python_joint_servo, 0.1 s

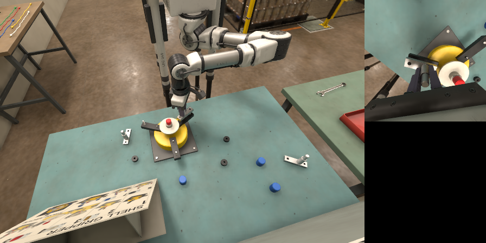R joints -44 99 81 134 78 91 29, 550 -138 129, 1 1 -100, 87 -50 1, 19. Torso joints 644. Base. Camera 998 -224 679, -58 10 -81, 24 97 -5
arm.servo_j([-0.765, 1.720, 1.415, 2.346, 1.369, 1.585, 0.502])
arm.gripper.move(0.019)
torso.move(0.644)
base.move(0.000, 0.000, 0.000)

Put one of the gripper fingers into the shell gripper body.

arm.servo_j([-0.764, 1.702, 1.460, 2.355, 1.413, 1.563, 0.497])
arm.gripper.move(0.000)
